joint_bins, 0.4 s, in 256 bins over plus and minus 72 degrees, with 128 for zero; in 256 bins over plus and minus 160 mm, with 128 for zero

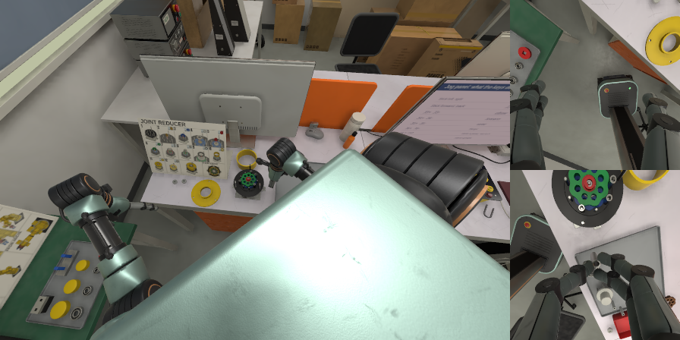R joints -19 20 121 15 -96 68, 334 -314 190, 8 -5 -100, 52 -85 9, 0, tips 0 -9 146, 12 11 148, -12 5 144. L joints 17 -6 93 -7 -110 81, 502 199 243, 0 0 -100, -16 -99 0, 126, tips 0 75 145, 12 -74 147, -12 -74 147. Torso joints 892. Base. Camera 106 -41 886, 39 -30 -87, -60 -80 0

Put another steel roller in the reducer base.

151 88 112 89 120 122 0 128 128 128 128 128 128 128 128 128 128 128 128 128 128 128 255 128 128 128 128 128 128 128 128 128 128 128 128 128
